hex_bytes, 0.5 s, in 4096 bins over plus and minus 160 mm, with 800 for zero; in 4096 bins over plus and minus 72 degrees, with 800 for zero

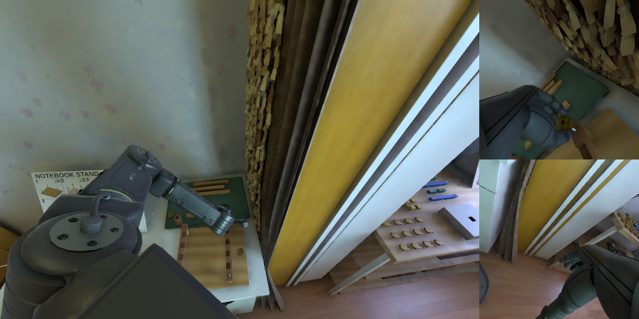R 311 862 -93, -3 100 -9, 31 10 94, 81, tips 13 -10 103, 18 89 104, 3 90 105, -11 90 102, -24 88 86. L -55 737 388, 0 100 0, 9 0 -100, 16, tips 12 -24 104, 21 -54 106, 5 -51 105, -9 -36 47, -18 -35 43. Base. Head 35 45. Camera 1596, 0 70 71, 100 0 0

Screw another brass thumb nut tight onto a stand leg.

8008008008008008000008008008008008008008008008008008008008008008008077FF82580F83A80DFD280080080080580C7F38017F0801800800800800800800800800800800800
